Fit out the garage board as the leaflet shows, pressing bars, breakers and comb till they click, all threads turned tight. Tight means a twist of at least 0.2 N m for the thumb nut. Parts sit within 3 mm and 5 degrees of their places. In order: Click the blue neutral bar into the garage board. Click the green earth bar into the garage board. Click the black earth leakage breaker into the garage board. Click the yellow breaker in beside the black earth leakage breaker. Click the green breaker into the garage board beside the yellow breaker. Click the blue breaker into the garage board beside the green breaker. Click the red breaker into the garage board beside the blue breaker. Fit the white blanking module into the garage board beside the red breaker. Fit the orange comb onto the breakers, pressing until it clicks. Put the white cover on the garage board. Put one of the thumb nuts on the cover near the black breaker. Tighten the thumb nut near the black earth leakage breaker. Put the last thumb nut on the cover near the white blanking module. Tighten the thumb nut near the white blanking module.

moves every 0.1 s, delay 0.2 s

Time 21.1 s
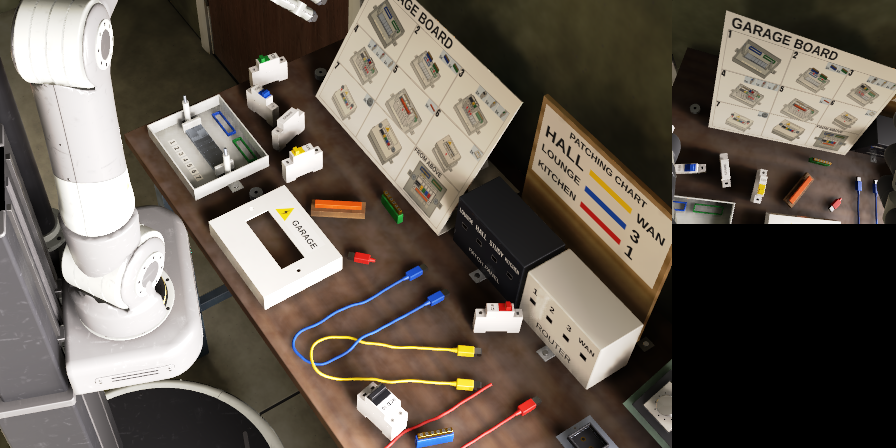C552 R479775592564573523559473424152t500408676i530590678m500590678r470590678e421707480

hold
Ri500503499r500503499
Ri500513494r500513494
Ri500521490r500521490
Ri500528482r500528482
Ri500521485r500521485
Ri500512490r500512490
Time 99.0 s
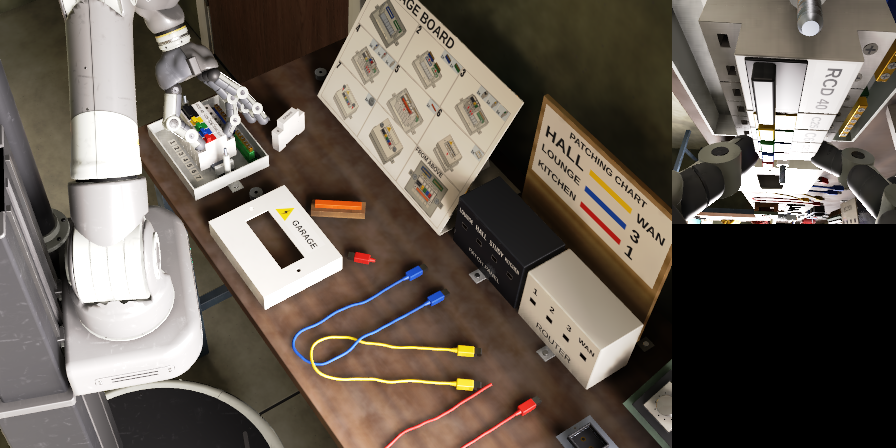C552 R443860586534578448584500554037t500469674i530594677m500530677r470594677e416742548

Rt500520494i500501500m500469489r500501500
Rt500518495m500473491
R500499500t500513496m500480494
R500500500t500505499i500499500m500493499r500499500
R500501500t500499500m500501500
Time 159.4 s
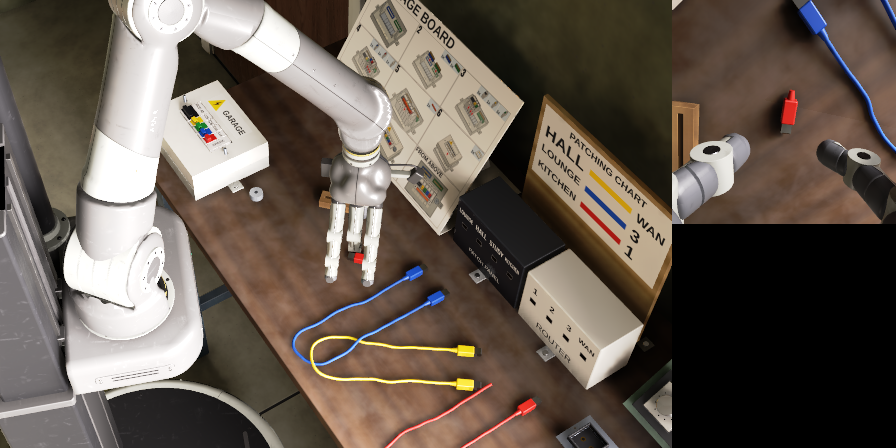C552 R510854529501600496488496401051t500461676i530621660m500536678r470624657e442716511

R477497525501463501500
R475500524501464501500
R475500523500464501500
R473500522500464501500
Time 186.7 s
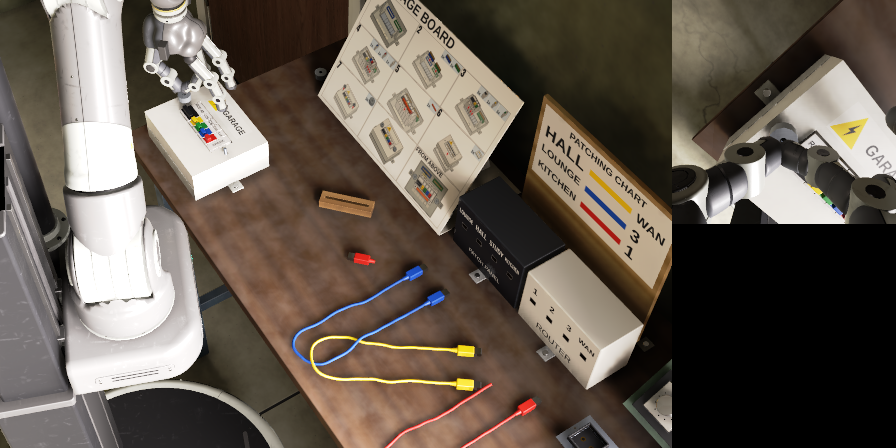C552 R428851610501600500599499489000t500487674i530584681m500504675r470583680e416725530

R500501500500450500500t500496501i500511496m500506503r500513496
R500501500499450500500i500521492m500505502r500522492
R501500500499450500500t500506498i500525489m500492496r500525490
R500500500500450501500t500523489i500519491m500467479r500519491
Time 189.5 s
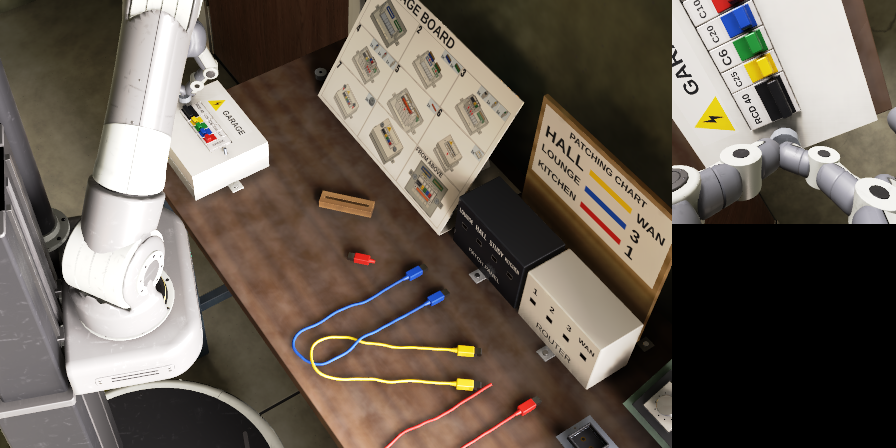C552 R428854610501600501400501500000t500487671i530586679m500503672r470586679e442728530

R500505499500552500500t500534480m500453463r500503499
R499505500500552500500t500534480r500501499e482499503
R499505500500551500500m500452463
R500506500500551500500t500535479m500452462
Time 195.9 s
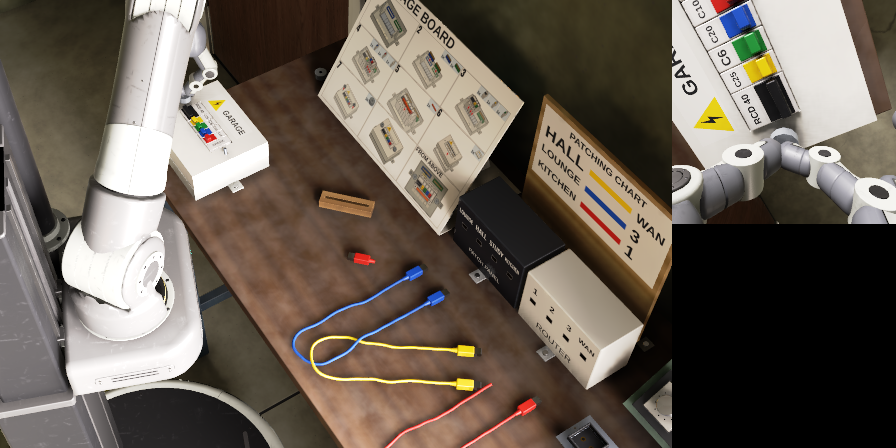C552 R428854610501600500400501500000t500488671i530590678m500504672r470591678e443728530

R500506500500552500500t500535480e483498503
R500506500500552500500t500535479i500501500m500451461e485499502
R500506500500552500500e486499502
R500506500500551500500e486500503
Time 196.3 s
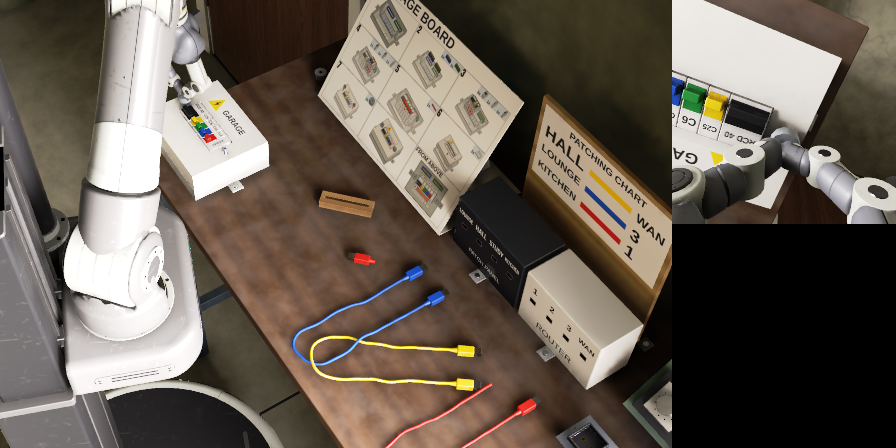C552 R428854610501600500429501570000t500488672i530594677m500504673r470594677e436727530

R500506500500551500500t500536478m500450460
R501506500500551500500
R501507500500552500500
R501507500500552500500t500536478
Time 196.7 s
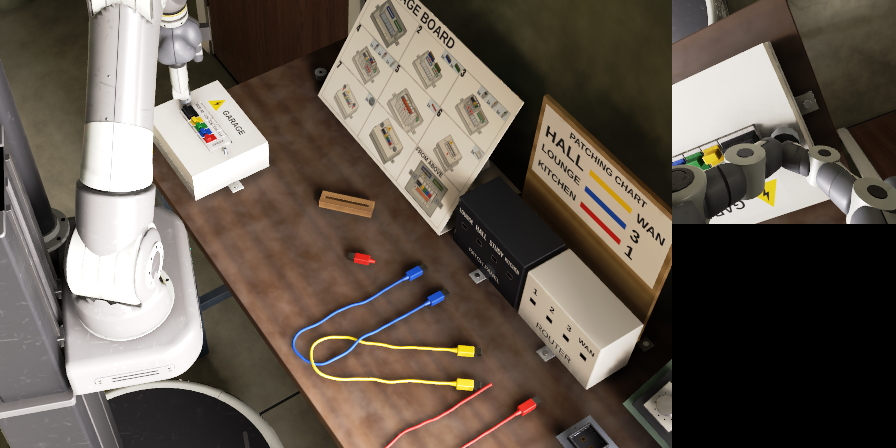C552 R428854610500600500499500600000t500489672i530595677m500504673r470594677e430726531

R501507500500551499500
R501507500500551499500
R501507499500552500500
R501507499500552500500
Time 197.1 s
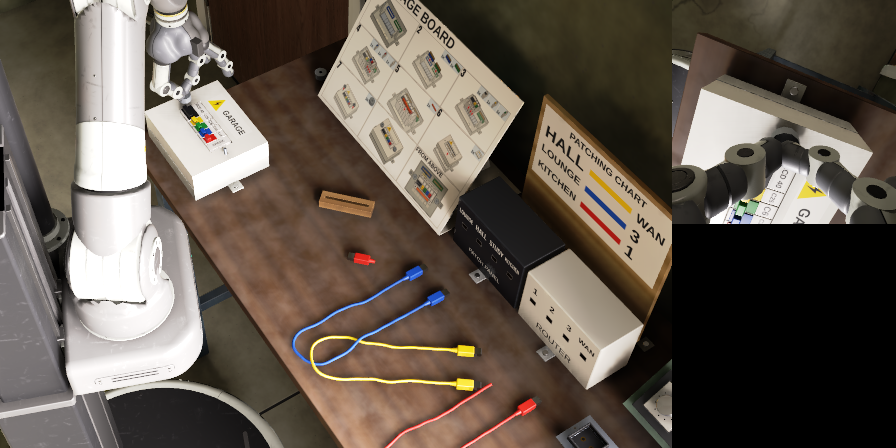C552 R428854610500600500562500578000t500489672i530595677m500504673r470594677e424726531

R501507499500552499500
R501507499500552499500
R501507499499552500500e480505505
R501507499499551500500
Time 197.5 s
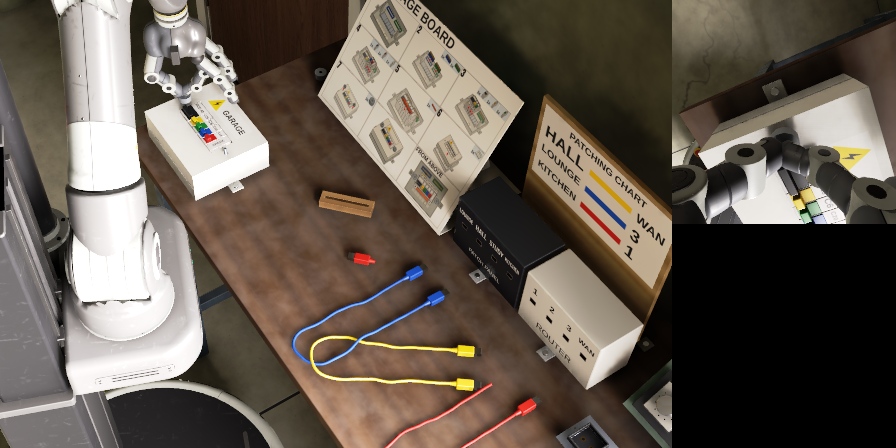C552 R428854610500600500600500501000t500489672i530595677m500504674r470594677e418726531

R501507499500551500500
R501507499500552500500
R500507499499552500500
R500506499499548499500
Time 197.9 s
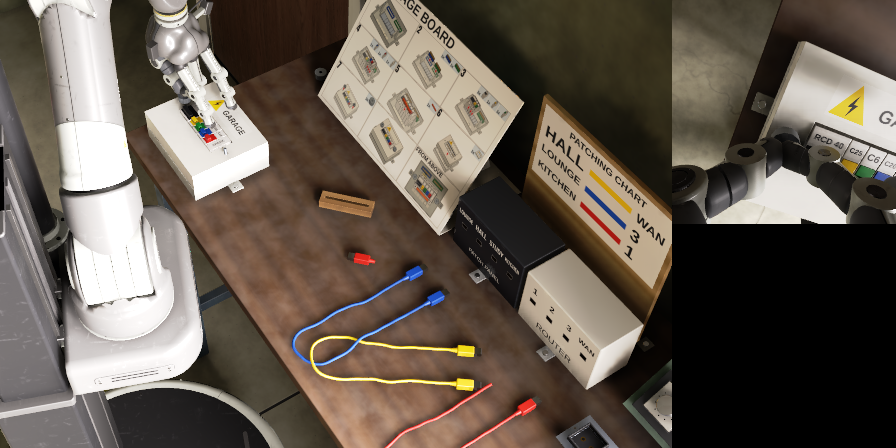C552 R428854610500600501572501431000t500489672i530595677m500504674r470594677e410727532

R500499499499530499500
R500492499500511500500
R501492499m500449458e505495495
Rm500449457
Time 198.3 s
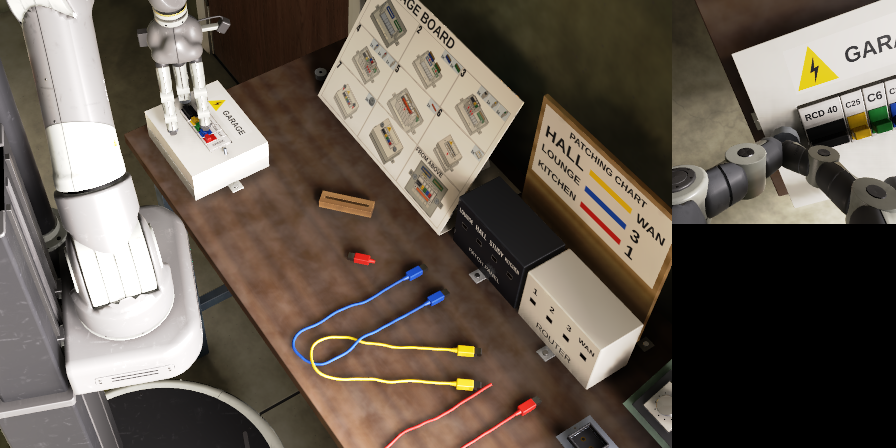C552 R428854610500600500519500402000t500489673i530595677m500504674r470594677e404728532

hold
R499500500
hold
hold
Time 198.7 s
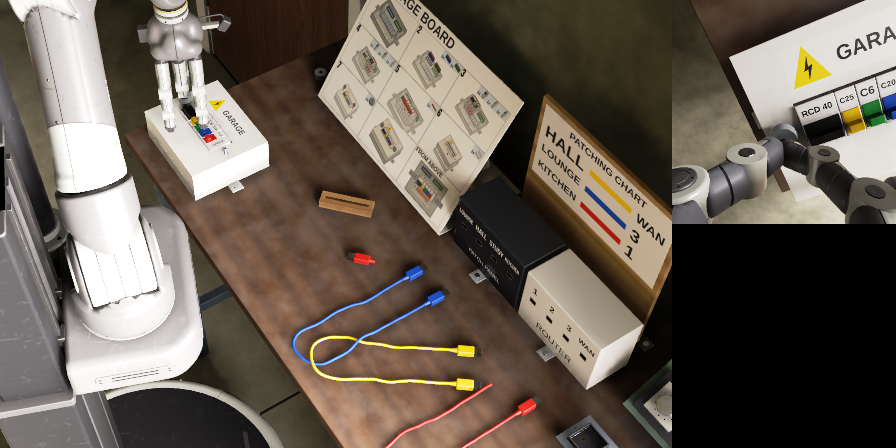C552 R428851610500600500514500401000t500489673i530595677m500505675r470594677e405727531

R500500500500478500500t500533479i500497501m500451460r500496501
R500500500500457500500t500528483i500493503m500457468r500492503
R501500500500451500500t500523487i500491504m500463475r500491503
R500500500500450500500t500518490i500491503m500470481r500491503
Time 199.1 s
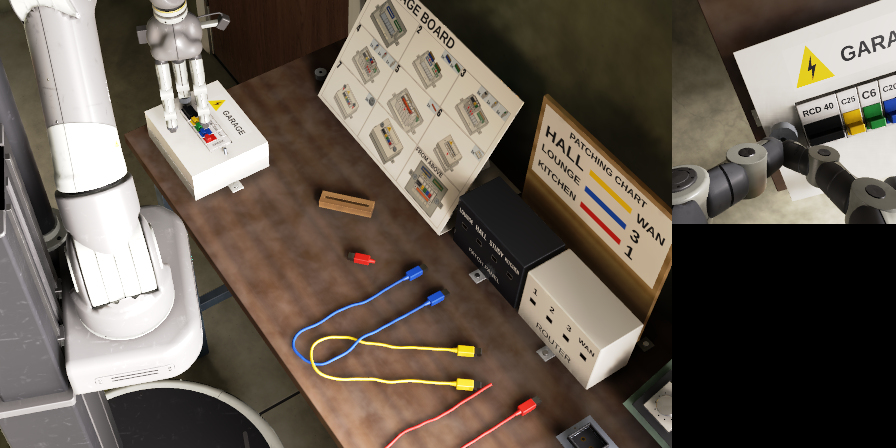C552 R428851610500600500528500404000t500489673i530594677m500505675r470594677e406727531

R500501500500449500500t500512493i500492503m500478487r500491503
R500501500499450500500t500507496i500493502m500486493r500491503
R500500500499450500500t500501498i500493502m500495497r500492502
R500500500500450500500t500496501i500497500m500504502r500498501
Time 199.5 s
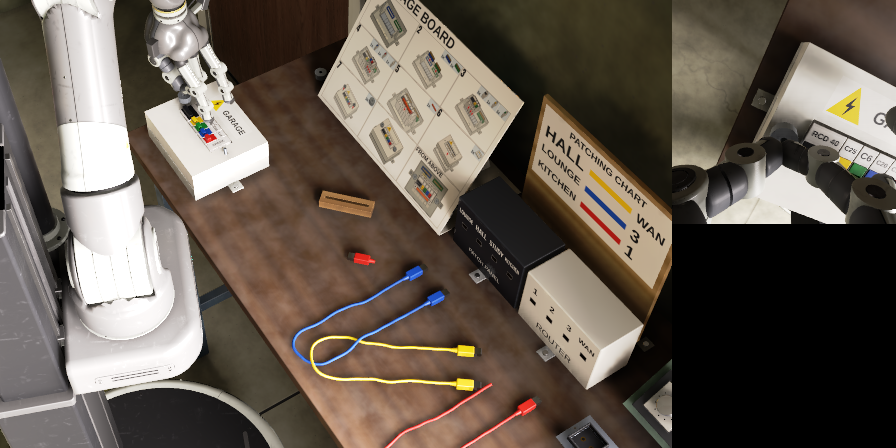C552 R428852610501600500588500452000t500488673i530584681m500505675r470583680e414725530

R500500499500450501500t500495501i500511496m500506502r500513496
R500500499500450501500i500521492m500505502r500522492
R500500500500450500500t500505498i500524490m500492496r500525489
R500500500500450500500t500523489i500518491m500467479r500519491
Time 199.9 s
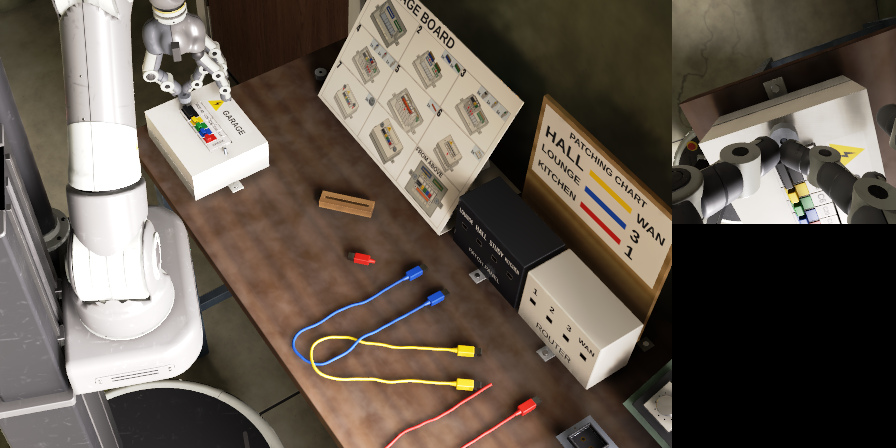C552 R428852610501600500598499518000t500485673i530579682m500506676r470578682e420725530

R500500500499450500500t500537478i500508496m500451459r500509496
R501501500499450500500t500534478i500495502r500495503
R500501500500450500500t500527483i500491504m500461470e510501500
R500500499500450500500t500521487i500491504m500467477r500491504
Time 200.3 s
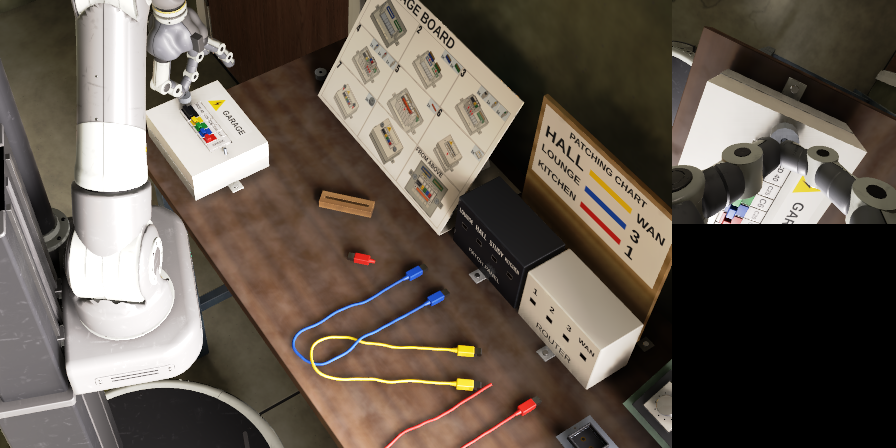C552 R428852610501600500549500587000t500487672i530604671m500504674r470605671e427725530

R500499499500450500500t500516491i500491504m500474483r500491504
R501500500500450500500t500510494i500491504m500482489r500491504
R501501500499450500500t500505496i500491503m500490494r500491504
R500500500499450500500t500499499i500491503m500499499r500491503
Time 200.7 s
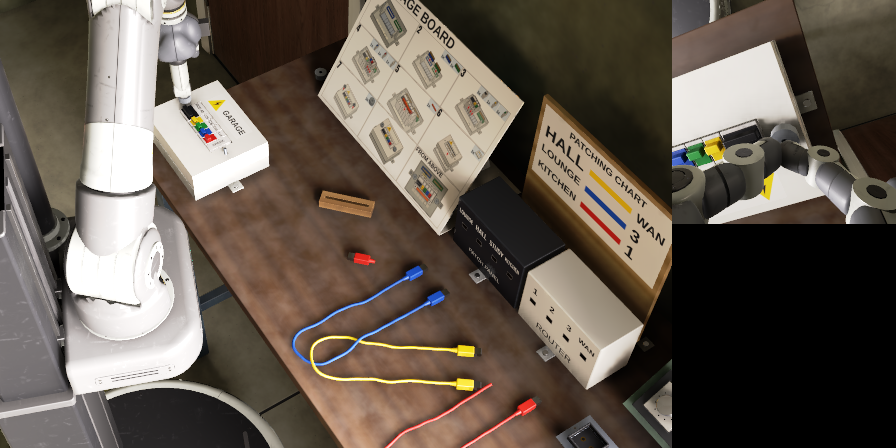C552 R428852610501600500473500596000t500488672i530595676m500504674r470595676e432725529

R500500500500450500500t500494501i500491503m500507503r500492503
R500501500500450500500t500494502i500505499m500508504r500504498
R500501500500450500500i500515495r500515494
R500500500500450500500t500513495i500521491m500480489r500521491
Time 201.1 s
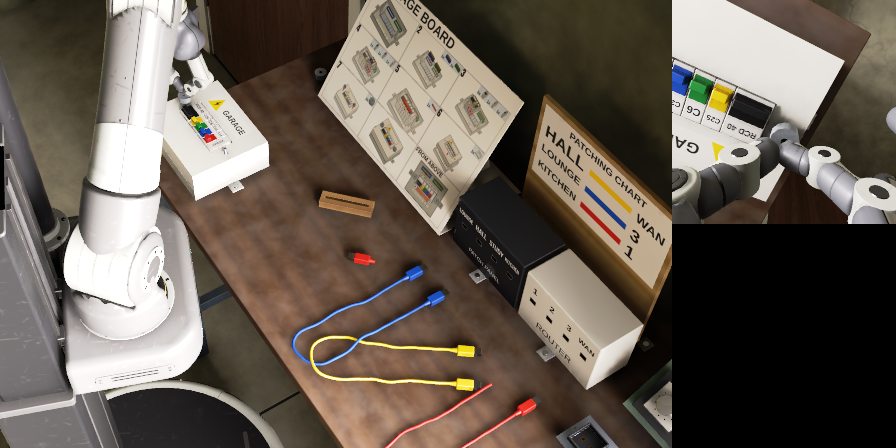C552 R428852610501600500413500549000t500485672i530584680m500506674r470585680e438726529

R500500499499450500500t500530484m500457469
R500500499499450500500t500539476i500505497m500449455r500504497e511504501
R501500500500450500500t500532480i500494503m500458464r500497501
R500501500500454500500t500526485i500491504m500463472r500491504
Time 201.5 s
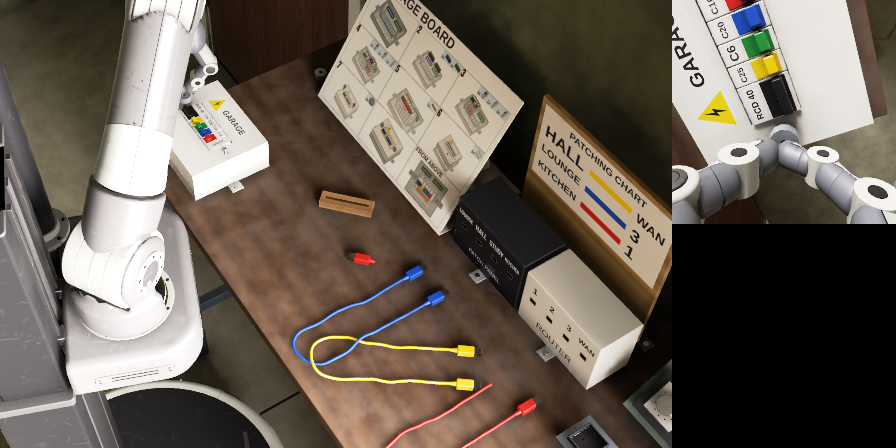C552 R428852609501600500404500474000t500486671i530601673m500503673r470603673e445728529

R500507500500472500500t500520488i500491504m500469478r500491504
R500511500500495500500t500515492i500491504m500476485r500491504
R499508500500521500500t500509495i500491504m500484491r500491504
R499506500500542500500t500504497i500491503m500492496r500491503
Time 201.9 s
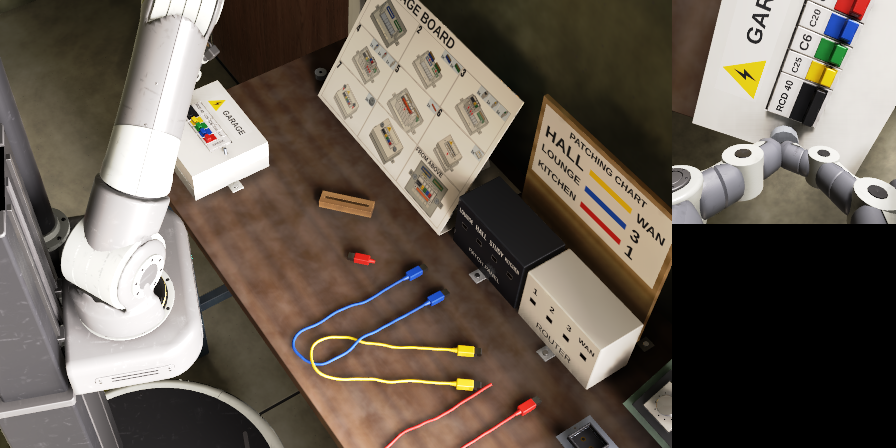C552 R429853610501600500438500422000t500488671i530595676m500504673r470597675e450730530

R500505500500550500500t500509496i500492503m500487494r500491503
R500505500500552500500t500525487i500504499m500467477r500503499
R500505500500553500500t500534479i500508497m500455463r500507497
R501505500500552500500t500535480r500508497
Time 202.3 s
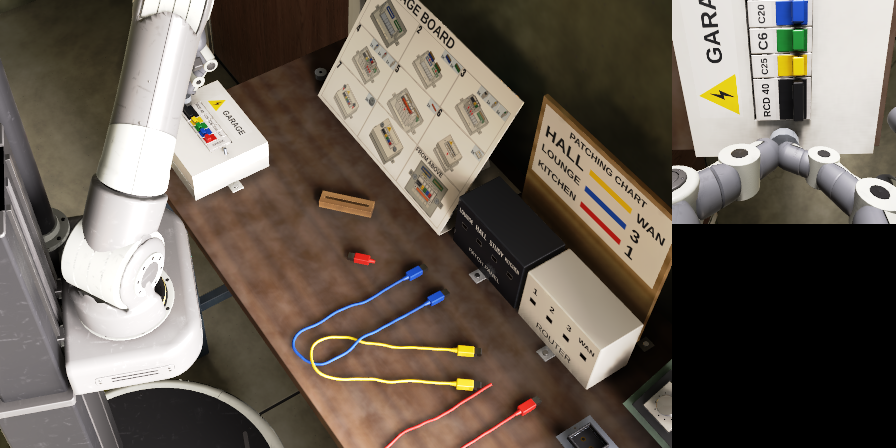C552 R428854610501600500408501462000t500486671i530585680m500503672r470586679e446729530

R501505499500552501500i500505498m500454464r500505498
R500505499500553501500t500534480
R499505499500553500500t500534480m500453463e482498502
R499505499500552500500m500452463e481498502
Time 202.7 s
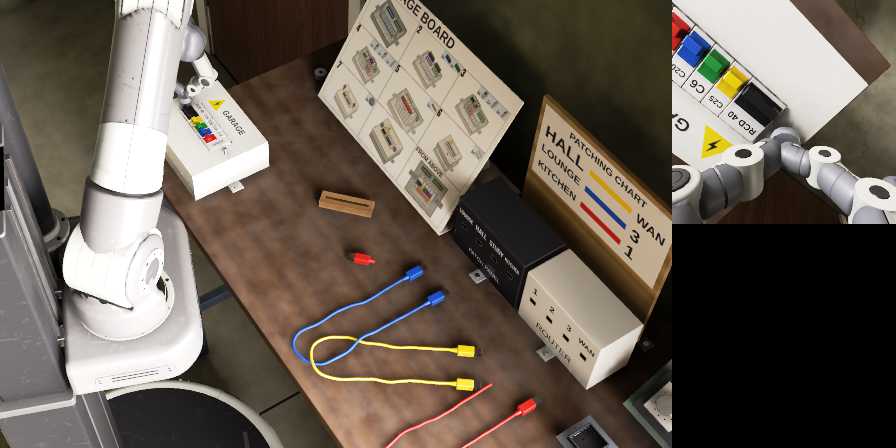C552 R429854610500600500408500539000t500488670i530593677m500504672r470593677e440728530

R499505498500552500500t500535480
R499505499500552500500
R499506499500552500500m500451461
R499506500500552501500
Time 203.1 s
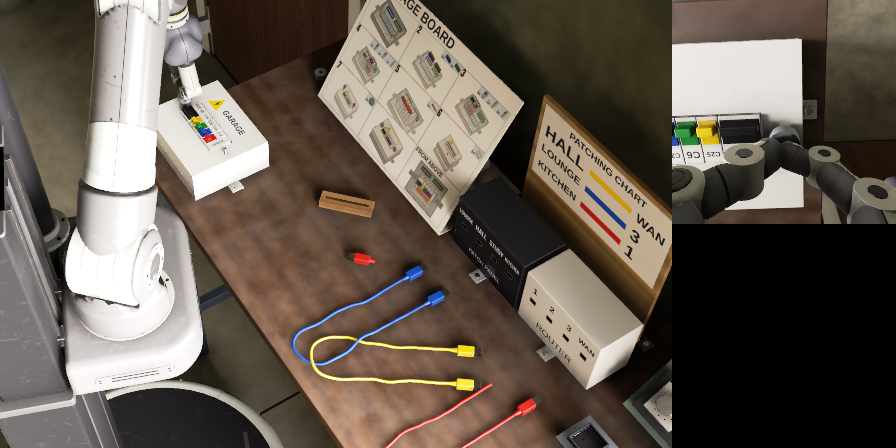C552 R429854610501600500464500593000t500488671i530594677m500504673r470594676e432726530

R499506500500552501500t500536478
R498505500500549500500m500450460
R498498500500531500500
R499492501500511500500
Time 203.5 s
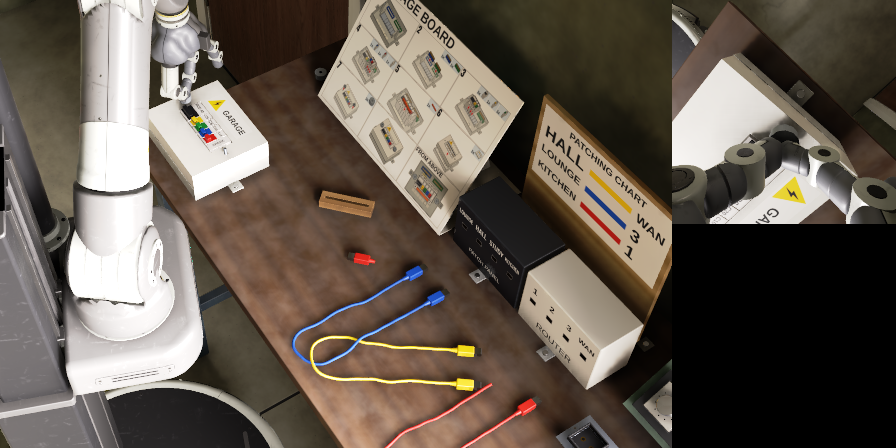C552 R429854610500600500540500592000t500488672i530594677m500504673r470594676e427726531

R501492500m500449458
hold
hold
hold
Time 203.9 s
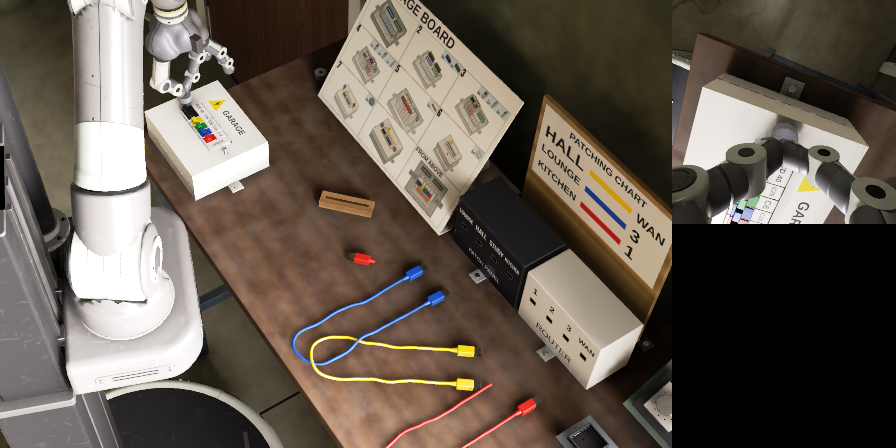C552 R428851610500600500563500577000t500489673i530594677m500504675r470594676e424725530

R500499500t500532481i500503498m500454464r500503499
Rt500514492i500515492m500477485r500515492
R500501500t500491501i500522487m500510501r500521487
R500503500t500482502i500527482m500523503r500524484
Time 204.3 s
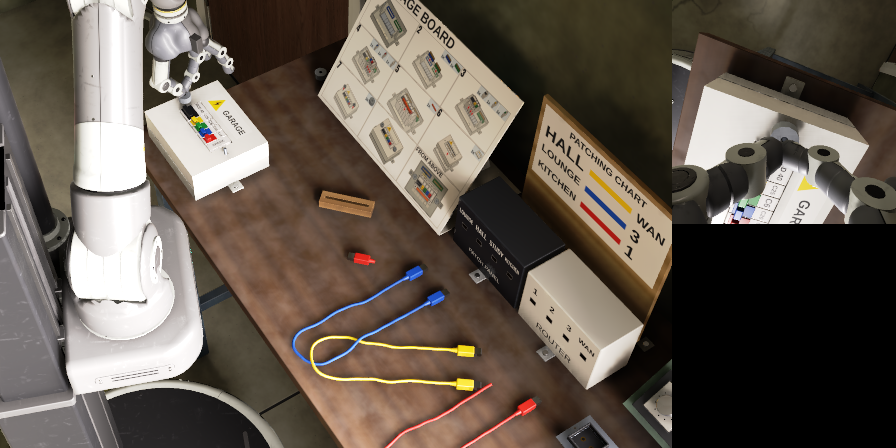C552 R428851610500600500563500577000t500489673i530594676m500504675r470595676e424725529

R500503500i500518487m500523504r500519487
R500502500t500487502i500511491m500517503r500512491
hold
R500502499m500502500
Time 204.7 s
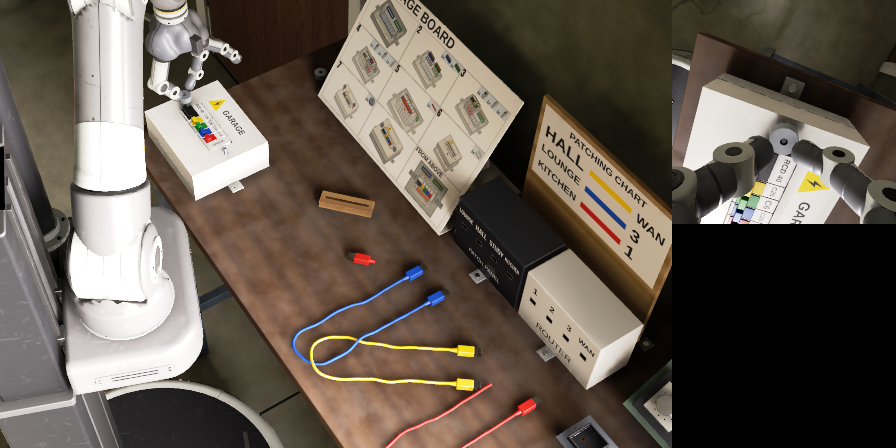C552 R428852610500600500564500577020t500477674i530621660m500521677r470619661e424725530

R500508499
R500512500t500500501
R500509500m500499500
R500503500t500501500
